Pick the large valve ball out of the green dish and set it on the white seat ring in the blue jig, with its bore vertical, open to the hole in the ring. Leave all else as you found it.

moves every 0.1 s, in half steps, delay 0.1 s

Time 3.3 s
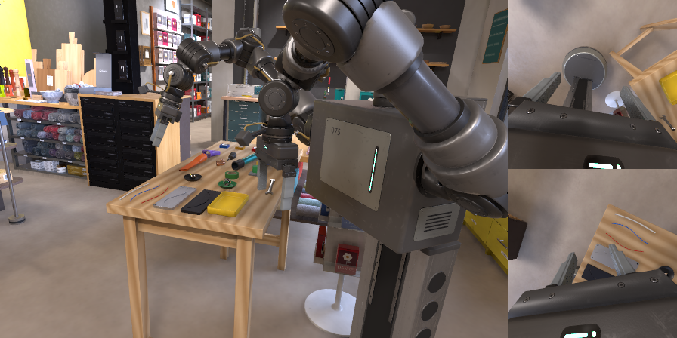C518 R423564491466593485459500591060e489488545 L515573413500600500459500591110e527486354

B500500586
B500500587
B500500587
L502498499 B500500587
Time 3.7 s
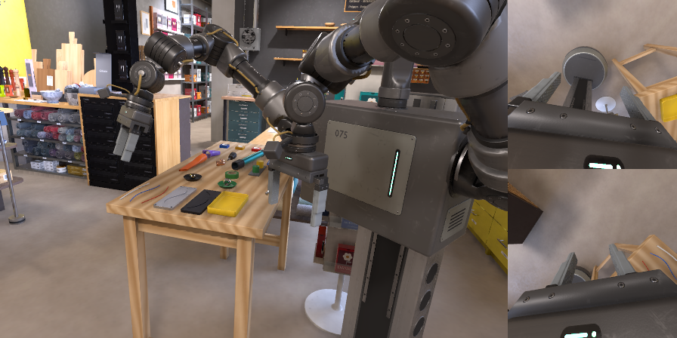C518 R416564446471593477437500577060e466488516 L525573395500600500437500577110e551486341

B500500585
B500500585
B500500583
B500500581
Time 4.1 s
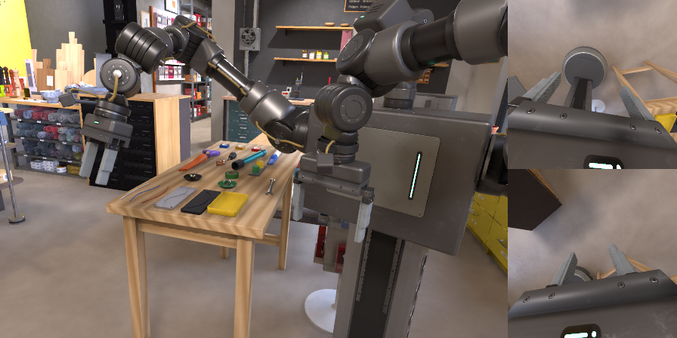C518 R420564403478593470419500559060e451488483 L538573380500600500419500559110e578486334

B500500578
B500500574
B500500571
B500500568
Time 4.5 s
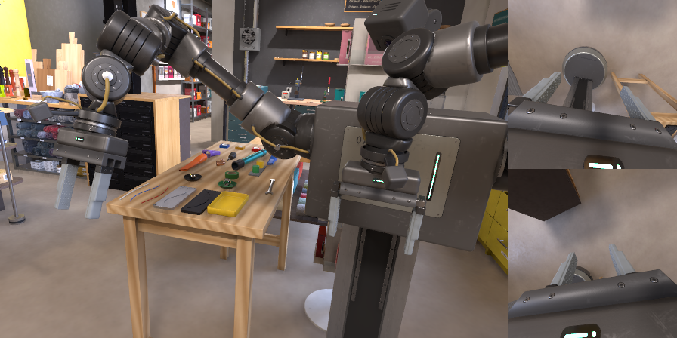C518 R433564365485593466408500539060e445488450 L554573370500600500408500539110e603486335

L500500500 B500500563
B500500558
B500500554
R499500503 B500500548
